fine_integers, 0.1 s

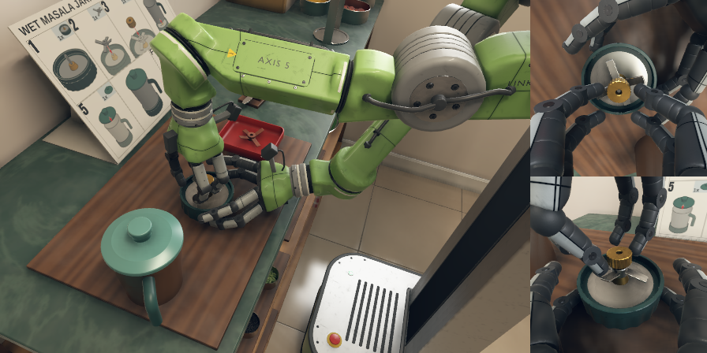R 485 245 40, 90 36 -26, 37 -93 -1, 126, tips 18 -73 147, 18 70 148, -18 56 146, -18 -51 146. L 504 263 75, 0 -1 -100, -88 47 -1, 32, tips 19 24 147, 18 -24 147, -18 -24 146, -18 24 146. Base. Camera 262 664 568, 20 -67 -71, -93 -35 7
48497,24512,3981,-22871,-4243,-17436,12610,1825,-7311,14748,1842,7048,14798,-1842,5552,14551,-1842,-5130,14559,50420,26332,7471,-16159,26940,-133,3231,1878,2418,14670,1842,-2413,14683,-1842,-2357,14635,-1842,2353,14645,0,0,0

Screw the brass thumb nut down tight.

48386,24234,3288,-22974,-4320,-17362,12610,1828,-7301,14753,1842,7038,14805,-1842,3062,14502,-1842,-2753,14453,49575,26490,7479,-22919,21593,-85,3195,1878,2400,14666,1842,-2388,14680,-1842,-2337,14621,-1842,2297,14651,13,13,1
